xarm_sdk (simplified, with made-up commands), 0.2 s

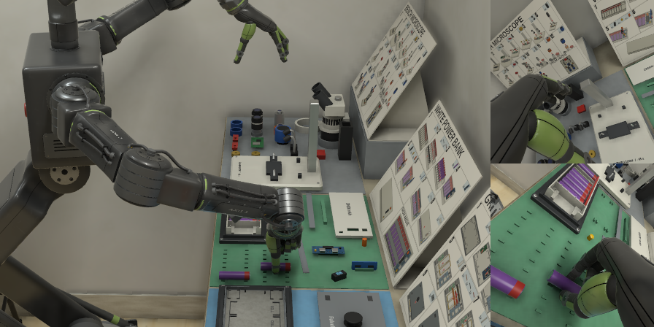R 442 -377 797, 0 0 -100, 19 98 0, 5, tips 15 33 124, 16 61 125, 7 44 68, -10 40 59, -21 39 54. L 490 67 1117, 0 0 -100, -100 0 0, 96, tips 15 12 123, 21 -106 124, 4 -106 125, -13 -107 122, -28 -104 102. Base. Camera 112 -1842 1743, 16 89 -43, 98 -17 1
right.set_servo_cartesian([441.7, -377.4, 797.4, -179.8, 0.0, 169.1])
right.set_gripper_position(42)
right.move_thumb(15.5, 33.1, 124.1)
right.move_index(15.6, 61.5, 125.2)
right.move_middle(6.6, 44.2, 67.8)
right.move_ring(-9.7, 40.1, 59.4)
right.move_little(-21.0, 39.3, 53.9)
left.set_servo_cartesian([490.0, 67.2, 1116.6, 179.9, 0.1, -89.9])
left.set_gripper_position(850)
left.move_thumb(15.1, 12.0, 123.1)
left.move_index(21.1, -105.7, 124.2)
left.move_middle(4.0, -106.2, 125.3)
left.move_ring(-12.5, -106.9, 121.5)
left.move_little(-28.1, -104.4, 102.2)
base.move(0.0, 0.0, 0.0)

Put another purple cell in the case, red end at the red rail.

right.set_servo_cartesian([441.6, -375.4, 814.9, -179.8, 0.1, 169.1])
right.set_gripper_position(0)
right.move_thumb(16.3, 43.3, 121.3)
right.move_index(17.5, 51.7, 122.3)
right.move_middle(6.5, 44.1, 65.5)
right.move_ring(-9.7, 41.1, 57.3)
right.move_little(-21.0, 40.4, 52.5)
left.set_servo_cartesian([490.2, 67.3, 1116.5, 180.0, 0.1, -89.9])
base.move(0.0, 0.1, 0.0)
